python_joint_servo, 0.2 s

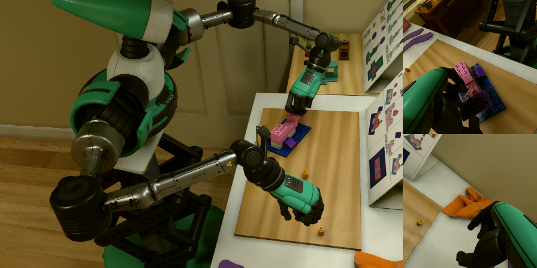R joints 139 78 -123 117 73 -60 43, 533 -313 942, 1 0 -100, 100 1 1, 26, tips 15 18 125, 15 75 126, 6 44 74, -10 41 66, -22 39 59. L joints 95 50 -89 85 122 -89 -80, 478 199 852, -12 10 -99, 44 90 4, 27, tips 17 -18 106, 16 -76 107, 6 -43 71, -10 -40 62, -21 -39 56. Torso joints 184. Base. Camera 578 -957 1743, -27 72 -64, 96 24 -14
right.servo_j([2.420, 1.358, -2.152, 2.039, 1.280, -1.050, 0.754])
right.gripper.move(0.026)
right.move_thumb(0.015, 0.018, 0.125)
right.move_index(0.015, 0.075, 0.126)
right.move_middle(0.006, 0.044, 0.074)
right.move_ring(-0.010, 0.041, 0.066)
right.move_little(-0.022, 0.039, 0.059)
left.servo_j([1.663, 0.880, -1.558, 1.482, 2.129, -1.546, -1.403])
left.gripper.move(0.027)
left.move_thumb(0.017, -0.018, 0.106)
left.move_index(0.016, -0.076, 0.107)
left.move_middle(0.006, -0.043, 0.071)
left.move_ring(-0.010, -0.040, 0.062)
left.move_little(-0.021, -0.039, 0.056)
torso.move(0.184)
base.move(0.000, 0.000, 0.000)

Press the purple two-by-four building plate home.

right.servo_j([2.420, 1.357, -2.152, 2.039, 1.280, -1.051, 0.756])
right.move_ring(-0.010, 0.041, 0.065)
right.move_little(-0.021, 0.039, 0.059)
left.servo_j([1.666, 0.945, -1.514, 1.481, 2.144, -1.553, -1.467])
left.move_thumb(0.017, -0.017, 0.107)
left.move_index(0.016, -0.075, 0.107)
left.move_middle(0.006, -0.044, 0.073)
left.move_ring(-0.010, -0.040, 0.065)
left.move_little(-0.021, -0.039, 0.058)
